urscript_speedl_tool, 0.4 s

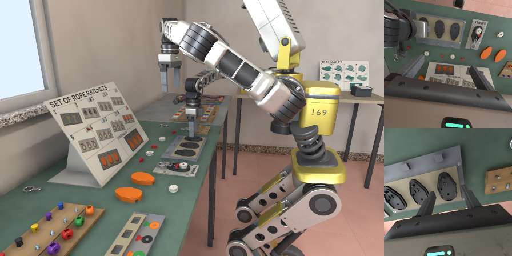R 6 378 1099, 0 100 0, 21 0 98, 62. L -78 156 979, 0 100 0, -29 0 -96, 110. Base. Camera 425, 0 31 95, 100 0 0

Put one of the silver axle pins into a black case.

speedl(in_tool([0.007, 0.192, -0.077, 0.00, 0.00, 0.00]), a=5) # right
rq_move(111) # right
speedl(in_tool([0.000, 0.000, 0.000, 0.00, 0.00, 0.00]), a=5) # left
rq_move(0) # left
set_base([0.000, 0.000, 0.000])
